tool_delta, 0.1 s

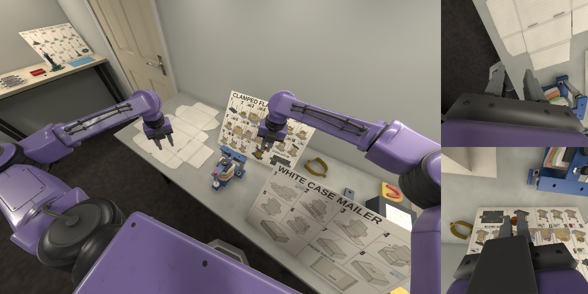R 187 479 376, 0 100 -1, -94 0 34, 14. L -236 491 401, 0 100 0, 91 0 41, 39. Base. Head 22 52. Camera 672, 0 79 62, 100 0 0

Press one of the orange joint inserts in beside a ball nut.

R502573503500499487486 L500500500500500500500 B500500500 E499500
